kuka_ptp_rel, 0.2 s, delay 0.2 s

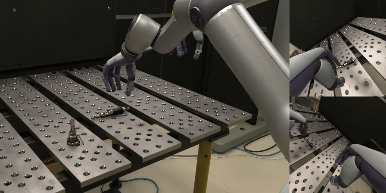R joints -14 20 100 -46 35 40, 583 -229 236, 0 0 -100, 100 0 0, 47, tips 16 19 137, 25 83 138, 6 84 138, -15 84 134. L joints -24 48 82 -53 28 53, 675 21 135, 1 -6 -100, -99 14 -2, 42, tips 17 -26 136, 25 -83 138, 6 -86 137, -15 -89 134. Camera 20 733 476, 58 -74 -35, -78 -63 4

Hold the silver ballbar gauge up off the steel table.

R: GRIP(48.0)
L: PTP_REL {A1 0.89, A2 9.13, A3 -16.02, A4 12.15, A5 3.13, A6 -14.81}
L: GRIP(55.7)
